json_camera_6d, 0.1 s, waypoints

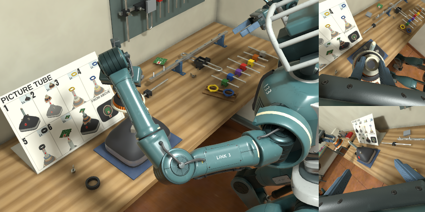R 305 -282 1373, -83 54 13, -3 -28 96, 110. L -99 -63 1100, 8 22 97, 99 8 -10, 33. Base. Camera 1759, -1 -78 -63
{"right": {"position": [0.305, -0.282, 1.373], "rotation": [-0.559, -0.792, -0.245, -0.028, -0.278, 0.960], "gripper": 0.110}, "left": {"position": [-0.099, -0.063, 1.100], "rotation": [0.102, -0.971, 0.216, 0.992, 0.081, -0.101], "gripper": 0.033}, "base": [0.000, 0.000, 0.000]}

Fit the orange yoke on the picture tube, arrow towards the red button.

{"right": {"position": [0.305, -0.282, 1.373], "rotation": [-0.559, -0.792, -0.245, -0.028, -0.277, 0.960], "gripper": 0.110}, "left": {"position": [-0.099, -0.066, 1.101], "rotation": [0.092, -0.972, 0.215, 0.993, 0.074, -0.090], "gripper": 0.000}, "base": [0.001, 0.001, 0.000]}
